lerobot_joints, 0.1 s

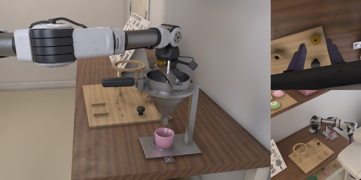R joints 50 98 -94 84 -82 86 34, 819 -79 60, 1 0 -100, -1 -100 0, 44. Torso joints 632. Camera 554 -842 429, 19 90 -38, 98 -20 2
{"j1.pos": 49.7, "j2.pos": 97.9, "j3.pos": -94.3, "j4.pos": 83.8, "j5.pos": -81.9, "j6.pos": 86.1, "j7.pos": 34.1, "grip.pos": 40, "t1.pos": 632.0}

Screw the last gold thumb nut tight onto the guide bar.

{"j1.pos": 49.7, "j2.pos": 97.5, "j3.pos": -94.6, "j4.pos": 84.0, "j5.pos": -82.3, "j6.pos": 85.7, "j7.pos": 34.4, "grip.pos": 40, "t1.pos": 632.0}
